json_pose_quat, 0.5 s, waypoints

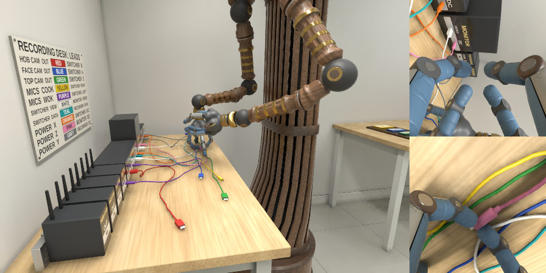R 361 -126 3, 0 0 -100, 100 5 0, 8, tips 0 -14 161, 141 0 161, 0 13 160, -134 0 167. L 436 55 192, 85 -50 -15, 45 56 69, 30, tips 0 25 179, 25 0 179, 0 -25 179, -25 0 179. Base. Camera 528 1252 436, -14 -96 -25, -99 15 -3
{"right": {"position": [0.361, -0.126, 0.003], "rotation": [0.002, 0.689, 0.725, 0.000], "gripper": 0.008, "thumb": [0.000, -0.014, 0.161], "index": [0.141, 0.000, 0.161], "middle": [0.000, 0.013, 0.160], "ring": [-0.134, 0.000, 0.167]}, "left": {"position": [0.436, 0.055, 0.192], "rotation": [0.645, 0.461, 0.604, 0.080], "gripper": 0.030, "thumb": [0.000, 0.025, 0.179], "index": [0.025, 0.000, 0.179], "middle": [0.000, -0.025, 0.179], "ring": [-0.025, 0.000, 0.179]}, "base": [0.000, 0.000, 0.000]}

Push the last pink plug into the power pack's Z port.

{"right": {"position": [0.360, -0.127, 0.030], "rotation": [0.002, 0.689, 0.724, -0.001], "gripper": 0.000, "thumb": [0.000, -0.013, 0.160], "index": [0.126, 0.000, 0.172], "middle": [0.000, 0.011, 0.159], "ring": [-0.119, 0.000, 0.175]}, "left": {"gripper": 0.031, "thumb": [0.000, 0.026, 0.179], "ring": [-0.026, 0.000, 0.179]}}
